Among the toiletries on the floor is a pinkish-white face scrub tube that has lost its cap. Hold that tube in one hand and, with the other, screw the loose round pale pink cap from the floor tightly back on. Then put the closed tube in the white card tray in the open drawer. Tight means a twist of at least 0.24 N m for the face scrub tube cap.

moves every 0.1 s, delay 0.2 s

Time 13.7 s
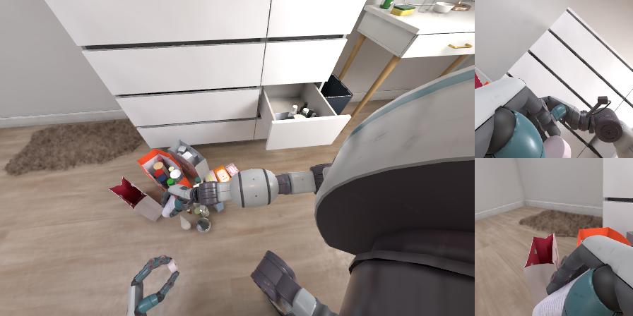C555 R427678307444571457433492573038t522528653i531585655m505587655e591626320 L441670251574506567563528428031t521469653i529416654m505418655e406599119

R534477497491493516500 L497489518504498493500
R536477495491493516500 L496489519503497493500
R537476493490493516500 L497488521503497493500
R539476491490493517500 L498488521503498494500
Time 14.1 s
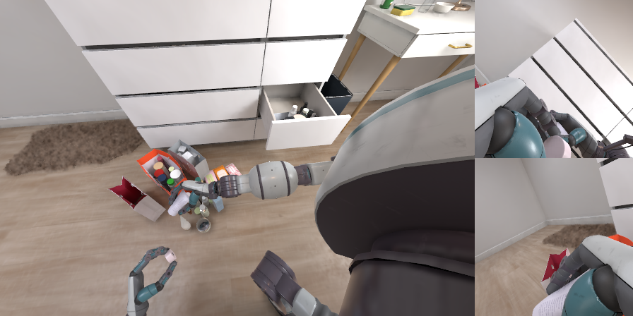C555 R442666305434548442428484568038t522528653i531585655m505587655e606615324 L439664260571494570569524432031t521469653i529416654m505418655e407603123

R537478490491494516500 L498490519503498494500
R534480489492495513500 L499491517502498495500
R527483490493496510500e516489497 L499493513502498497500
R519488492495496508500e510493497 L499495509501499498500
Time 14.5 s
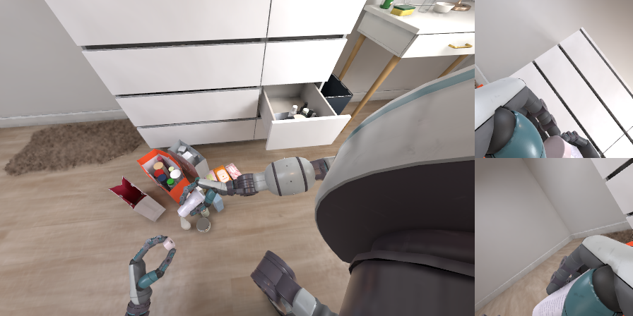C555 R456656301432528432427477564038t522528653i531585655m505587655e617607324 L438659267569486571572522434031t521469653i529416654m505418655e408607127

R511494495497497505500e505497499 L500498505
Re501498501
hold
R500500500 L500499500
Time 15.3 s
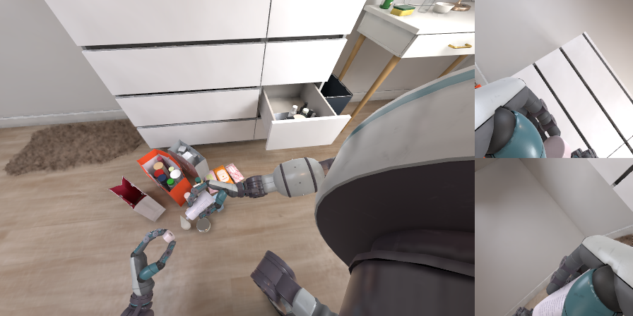C555 R463651298433517428426474562038t522528653i531585655m505587655e620605324 L437657271568484572574520435031t521469653i529416654m505418655e408608129

L513494521499509503500t501478495i500515496m501509496
Ri498486496m502490497 L515493524499511503500
L514493522499511503500
L511496517499509503500
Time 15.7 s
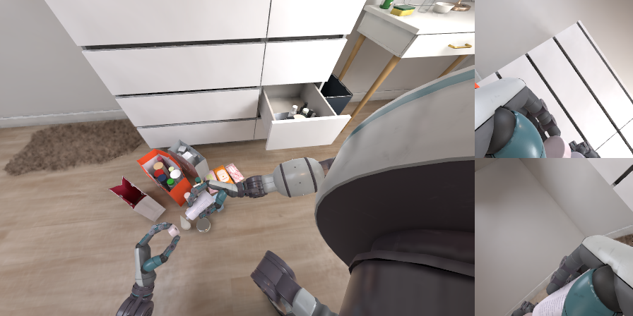C555 R463651298433517428426474562038t522528653i531585655m505587655e620605324 L443655279576486563565522427031t521470653i529417654m506419654e404608136

L508496513499507503500
L507497510499505502500
L505498507
L504499505
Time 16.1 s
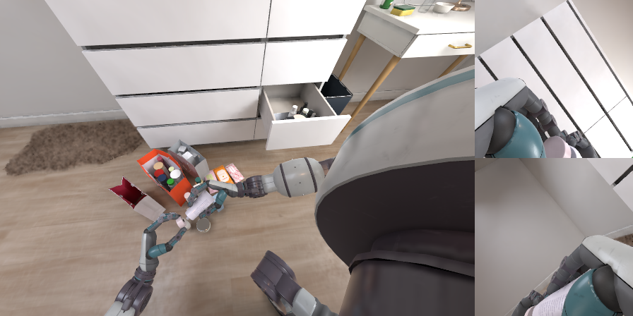C555 R463651298433517428426474563038t522527653i530585654m506587655e620605324 L447654284583490555555523420031t521470653i529417654m506419654e400607143

L503499503
L504500501
L504500499500499500500
L504501498500497499500
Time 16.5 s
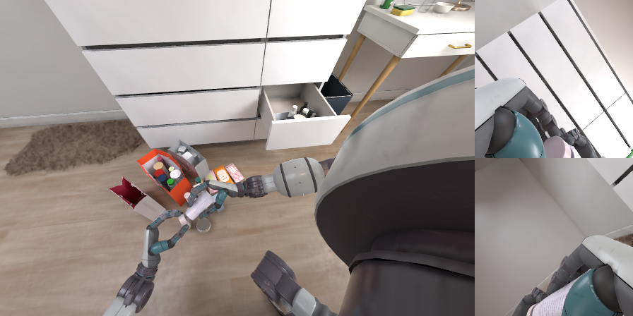C555 R463651298433517428426474562038t522527653i530585654m506587655e620605324 L449654286583490554555523420031t521470653i529417654m506419654e400608144

L505501497501492498500
L506502496502487496500
L505501497502485495500e529520481
L505501498501485495500e529519483
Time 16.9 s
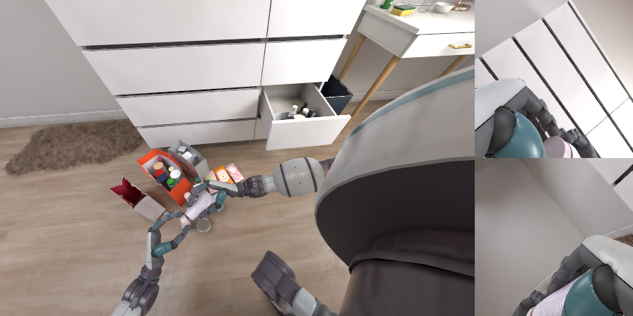C555 R463651298433517428426474562038t522527653i530585654m506586655e620605324 L450654285577487563564523426031t521470653i529417654m506419654e407612139

L503500500501488496500
L502500501501493498500
L500500501500497499500
R500500500
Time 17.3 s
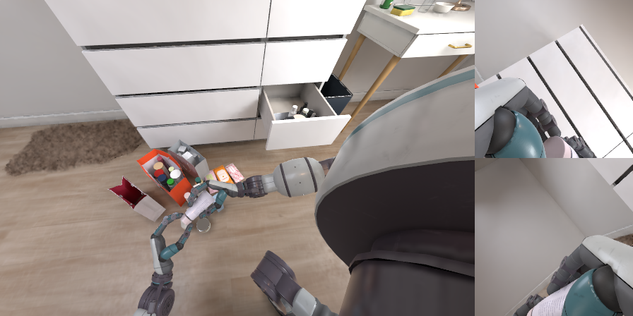C555 R463651298433517428426474562038t522527653i530585654m506586655e620605324 L451654285565483574576520438031t521470653i529417654m506419654e416618134

Lt503477494m501508497
hold
R500500499499501499500 L500500500502499501500
R500500499493502492500 L500500500508497508500
R500500500486504484500 L501500500515495517500
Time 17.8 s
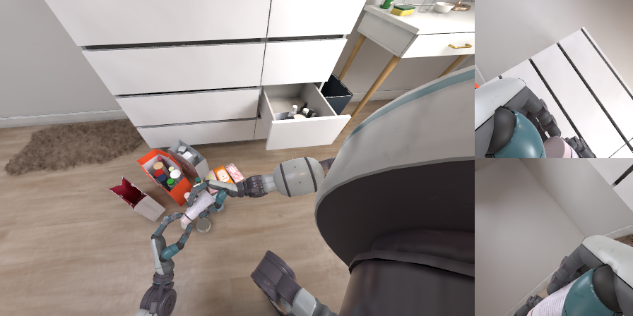C555 R463651298433517428427474563038t522527653i530585654m506587655e620605324 L451654285564482574576521439031t521470653i529417654m506419654e416619134

R500500501477506474500 L501500501524493528500
R500500500470508467500 L501500501532491536500e509520534
R500500500467508463500 L501500501536491540500
R500501500467508462500 L502501500536491540500
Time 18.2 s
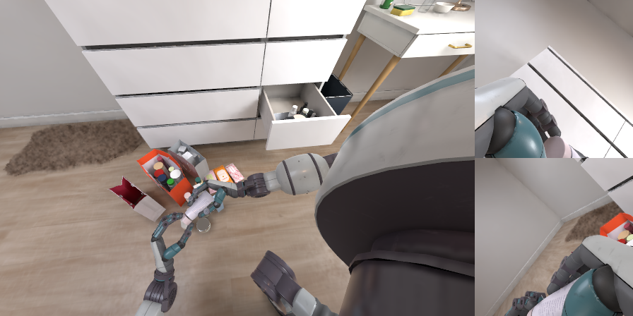C555 R463651299433517428431520569038t522527653i530585654m506587655e623598329 L451654285564483575565564459031t521470653i529417654m506419654e420625143

R500501500467508461500 L502501501536491540500
R501501500467508461500 L502501501536491541500e495504539
R501501500467508462500 L501501502536491541500
R501501500468507462500 L500501502536492541500
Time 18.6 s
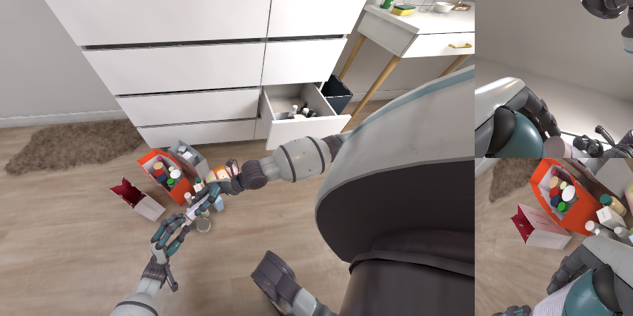C555 R463651299433518428468581550038t522527653i530585654m506587655e616589341 L452654285564483575516598509031t522470653i529417654m506419654e421630159

R501501500467507462500e468507517 L500501502535492541500e483490521
R499500500467507462500 L499500502535491542500
R500500499467507462500 L499501502535491542500
R500499499468506464500 L499501502534491541500
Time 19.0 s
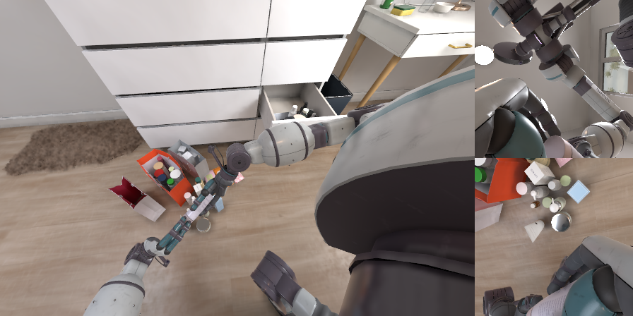C555 R463652299434519427529596498038t523527653i530585654m506586655e604591348 L453655285564482575451566558031t523470653i529417654m506419654e415626167

R499499499472505469500 L497500502530492536500e483485489
R499500498478504476500 L497500502523494528500
R500500499488502486500 L497501501512496516500
L498501501504498507500
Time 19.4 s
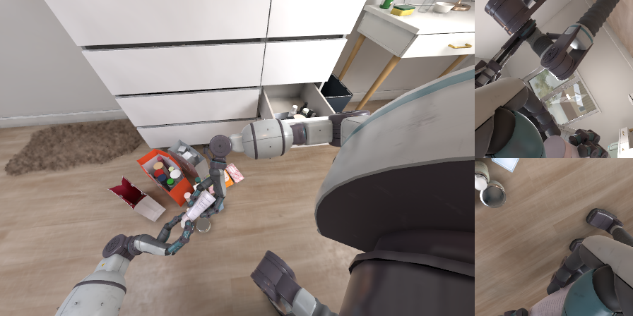C555 R463652299435518426561571464038t524527653i530585654m506586655e593599349 L452655286565482574428516567031t523470653i529416654m506419654e409621163

Rt499523494
R500501499500499501500
Lt500478494
hold
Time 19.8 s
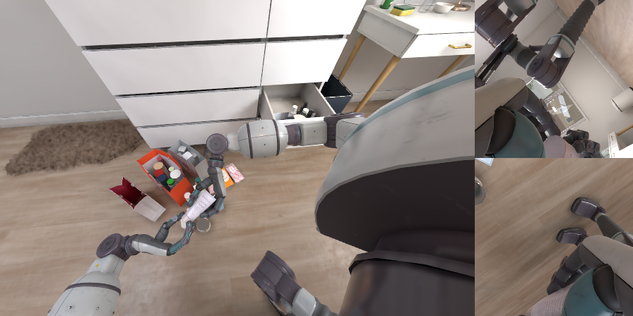C555 R463652299436518425564567462038t524527653i530585654m506586655e591599349 L452655286565483574427509567031t522469653i529416654m506418654e408621162

L498500501500499501500
L498500501506497507500
Rt498524494 L498501501512495514500
L498501501515495518500
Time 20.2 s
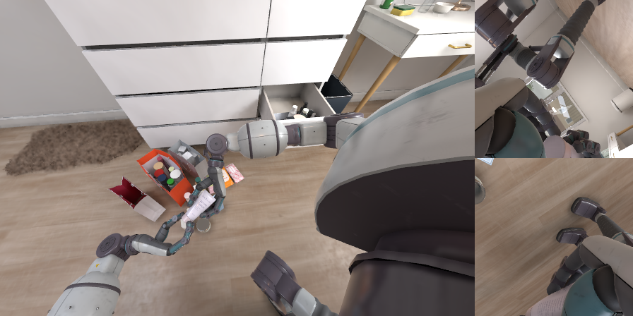C555 R463652299436518425564567462038t524527653i530584654m506586655e591599349 L452655286565483574426504567031t522469653i529416654m506418654e408620161

L498500502515495518500
L497500502514495517500
L498500501512495515500e495493485
L498500501511495513500
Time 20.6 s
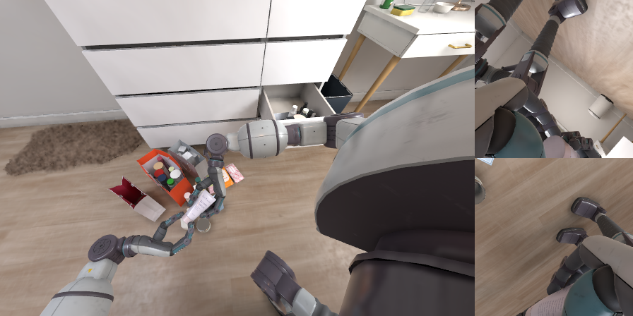C555 R463652299436518425564567462038t522527653i530584654m506586655e591599349 L452655286565483574426468559031t522469653i529416654m506418654e407618156

L498500501510496512500
L498500501509496511500
L497500502508496510500
L497500501507497509500
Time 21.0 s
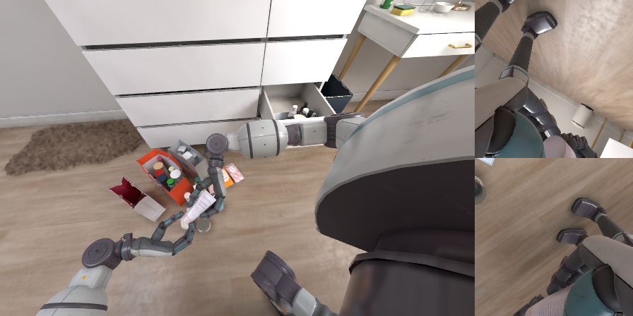C555 R463651299436518425563567462038t519527653i530584654m506587655e591599349 L452655286565483574429451551031t523469653i529416655m506419654e406616151

Rt504524495i498488497 L498500501506497508500
L498501501504497506500t498478494i500516495m501507498
L498501501503498503500
Rt506524495 L498501501502498502500
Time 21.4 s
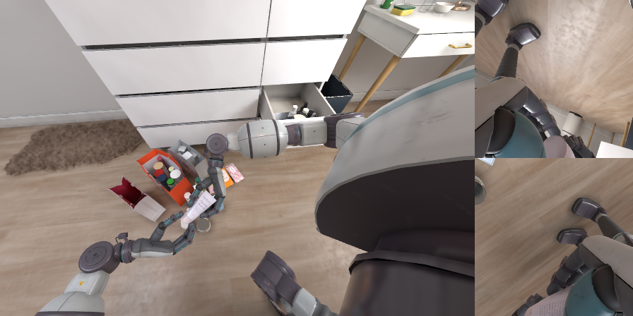C555 R463651299436518425563567462038t518527653i530583654m507587655e591599349 L452655286565483574434440545031t523469653i529416655m506419654e406615148

L498501501502498503500
L498500501502498503500
Rt507525494 L498500501502499503500
hold
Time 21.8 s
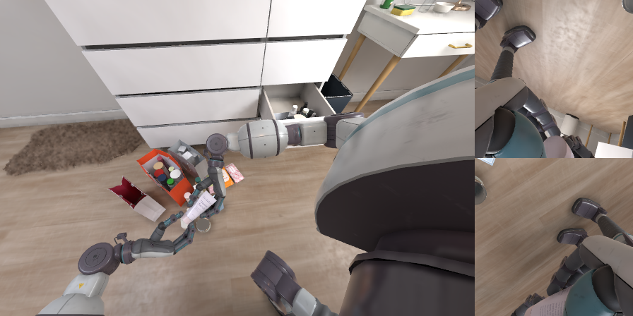C555 R463651299436518425563568462038t519526653i530583654m507587655e591599349 L452655286565483574435437543031t523470653i529416654m506419653e406615147

L498501500502498502500
Lt497478494
L498501500501498502500
L498501501501499502500
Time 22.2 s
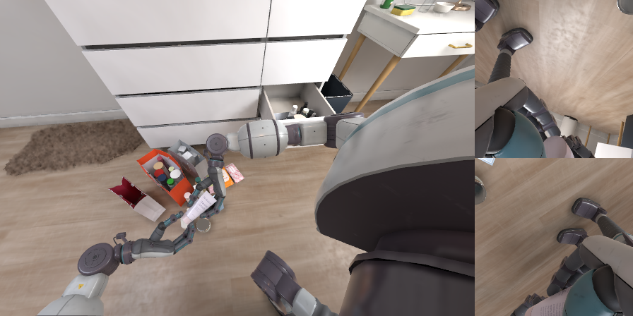C555 R463651298436518425563567462037t521527653i530582654m507587655e591599349 L452655286565483574436435541031t523470653i529416654m506419653e406615147

L498501501501499502500
L498501501501498502500
hold
hold
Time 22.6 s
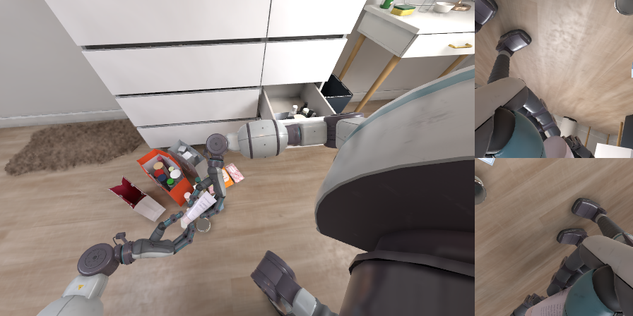C555 R463651298436518425563567462037t521527653i530582654m507587655e591599349 L452655286565483574437434540031t523470653i529416654m506419653e406615146

Rt506524495i499490498m500489496 L498501501504498504500t496477493m501506499
L498501501507497508500
L498500500508497510500
Rt499519495i499492498m501485495 L499500501507497509500t502478494m501508498
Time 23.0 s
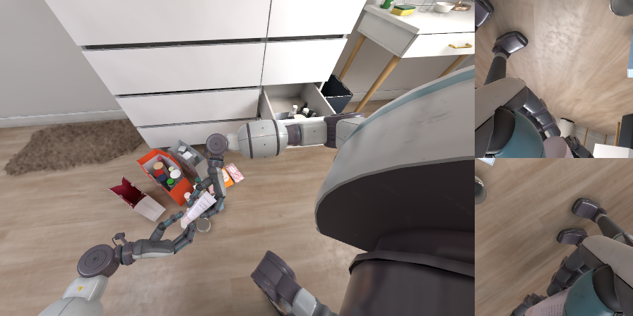C555 R463652298436518425564567462029t526533653i530578653m506586655e591599349 L452655286565483574440429536032t518469653i530417654m506417654e407615145

Rt496516495i500492498m500488497 Lt506479495m501510497
L499501500501499502500
Rt497518495
Ri500494498m500488496 Lt506478495
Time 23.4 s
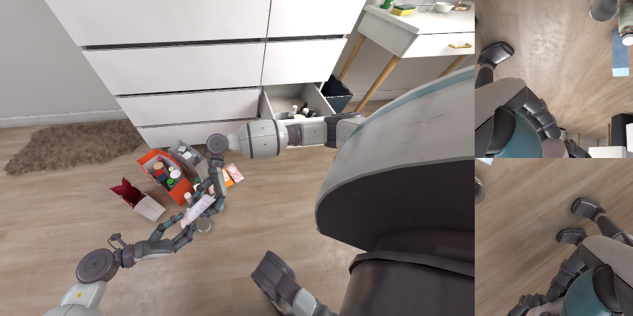C555 R463652298436518425564567462020t527538652i529572652m506584655e591599349 L452655286565483574444422530032t516469652i530417654m506417655e407614142

L500501501500499502500
L500501501503498505500t507478495
L500501501507498509500
L499501501508497511500
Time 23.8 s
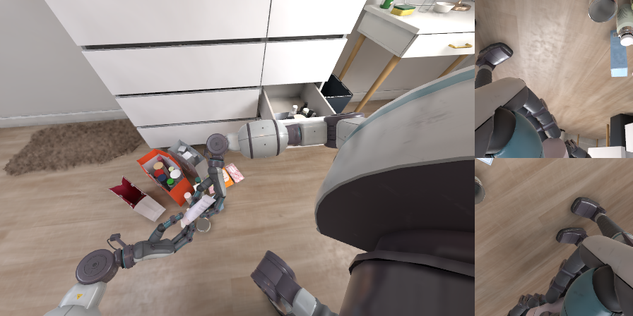C555 R463652299436518425564567462019t526538652i530571652m505584655e592599349 L452655286564483575447420528032t517469653i530417654m506417655e407614141

R499500499 L499500501509497511500
L500500501509497511500
L500500501509497511500e501496490
L500500501509497511500
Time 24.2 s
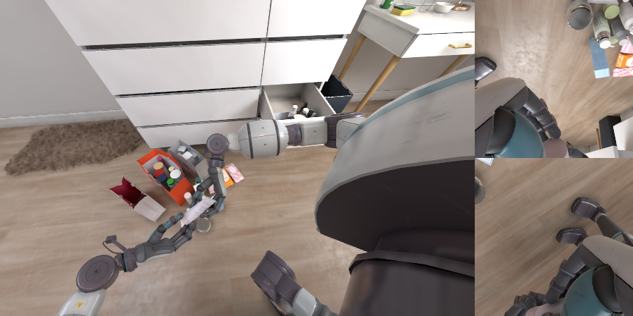C555 R463651299436518425564567462019t524538652i530570651m505584655e592599349 L452655286564482575459410515032t521470653i530417654m506418655e409614137

Rt501520494i500495499m501485496 L500500500508497511500
L501500500505498507500
Rt499513496i500497500m501484495 Lt502478494m500512496
Ri500497500m501483494
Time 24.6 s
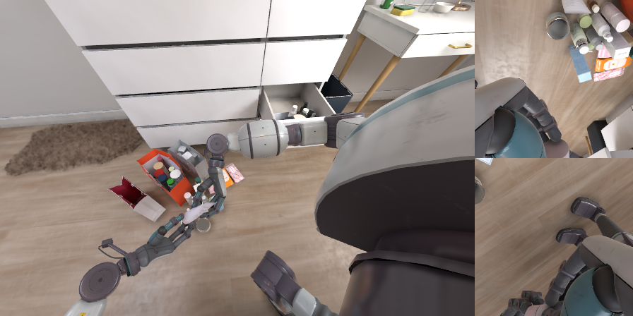C555 R463652298436518425564567462010t525545651i530566650m505584656e592599349 L451655286564483575471404503028t522468653i529421653m506417655e410613134

Rt498513496i500497499m501482494
Rt498510497m500487496
R498501500t499504499i500501500m500496499
Rt500500499m500501500
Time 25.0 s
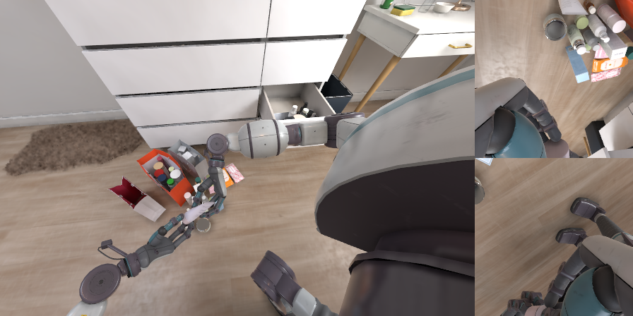C555 R464652299436518425564567462008t525544651i530563650m505582656e592599349 L451655286564482575471404503027t523467653i529421653m505417655e410613134

R498501501t500499500i500502501m500501500
Ri500502500m500501499 Lt500479495i500511497
R498501502t500498500i500502500m500501499
R499501502t500497500i500504500m500502499
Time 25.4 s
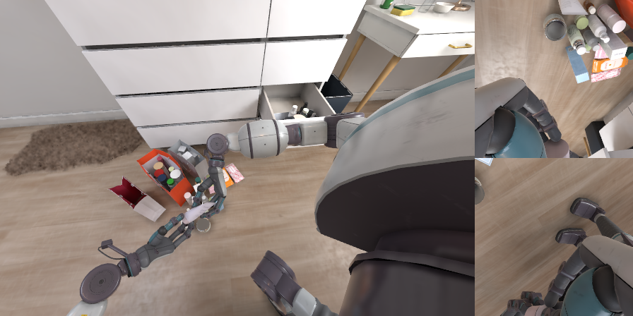C555 R464652299436518425564567462011t525544651i530565651m505585656e591599349 L451655287564483575471404503027t523467653i529421653m505417655e410613134

Rt499491501i500514502m501505499
Rt498486502i500518504m501507499 L500500500
R500501501t497484502i500519503m501508499
Rt498485501i500516502m500508499
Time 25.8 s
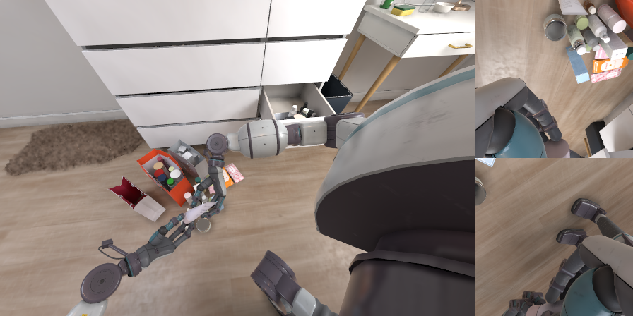C555 R463652299436518425564567462029t524535652i530579653m506591655e591599349 L452655287564483575471404503027t523467653i530421653m505417655e410613134

Rt499486500i500514500m500508499 Lt499479494m501512495
Rt499488500i500513500m500509500
Rm500505500
hold
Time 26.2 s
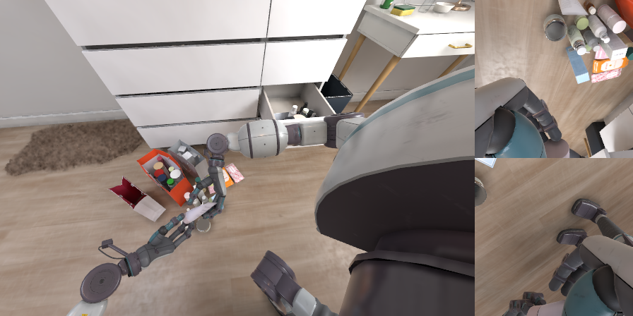C555 R463652300436518425563567462066t521515653i530600654m506603654e591599349 L452655287564483575471404503027t522467653i530421653m506417655e410613134

Rt500498500
hold
R500499501503499500500 L500499500500499500500
R500497501506498501500 L500499500499498501500
R500496501509498503500 L501499499498497501500
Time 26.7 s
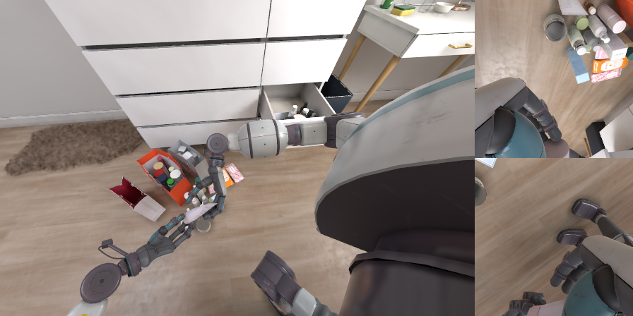C555 R463652300437519425564568463070t521513653i530603654m506604654e591599349 L451655287564483575471404503027t522467653i530421653m506417655e410613134

R500496501511497504500 L501499499497496501500
R500495501514497505500 L502499499496495501500
R500494501515497506500 L501498499496495502500
R501495500515498507500 L502498499496495502500
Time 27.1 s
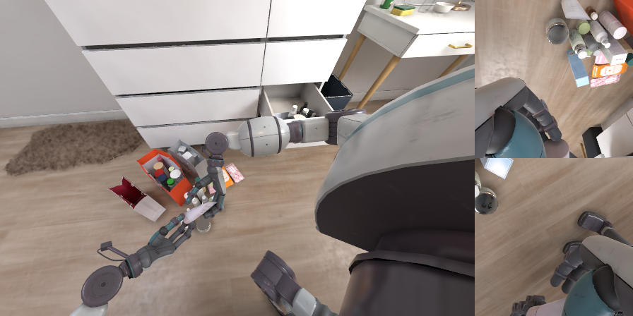C555 R463651300438528426561576478070t521513653i530603654m506604654e592596351 L452655286560488579473404506027t522467653i530421653m506417655e409611132

R501496500514498508500 L501498499496495502500
R501497499514498509500 L502498499497495502500
R501497498514498510500e511489502 L501498499497495502500
R502498497513499511500 L502499499496495502500
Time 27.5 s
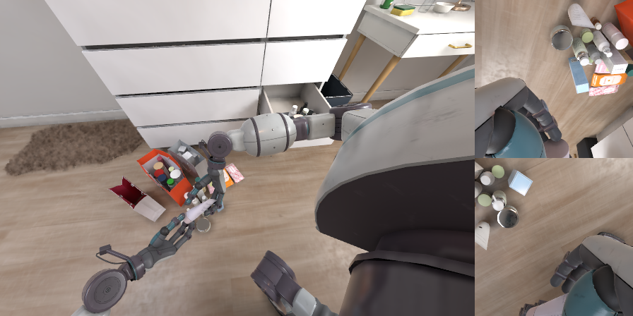C555 R464649300437535431552586497070t521513653i530603654m506604654e595592352 L452654286554495584476403509027t522467653i530421653m506417655e408609131

R502499498513500512500 L501499499496495501500t500480494i499510497m501514495
R502501497512500512500 L502498500496495501500
R502501498511500513500 L501498500496495502500e499499500
R502501497509500512500 L501498500497496502500
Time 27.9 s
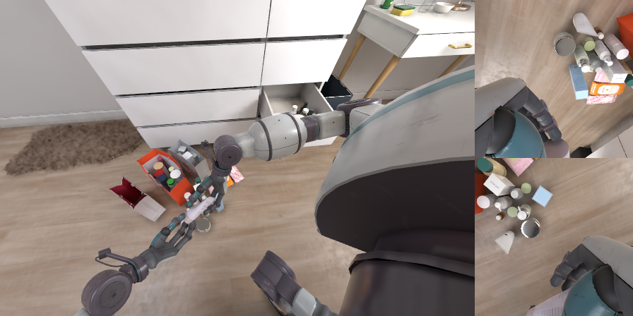C555 R464649300432537437536592515070t521513653i530603654m506604654e601588352 L452654286548501588478403513027t522467653i529421653m506417655e408609130

R502501498507500510500 L501499499498496501500
R501501499505501507500 L501499500499497501500
R501501499503501505500 L501499500499498501500
R500500499501500503500
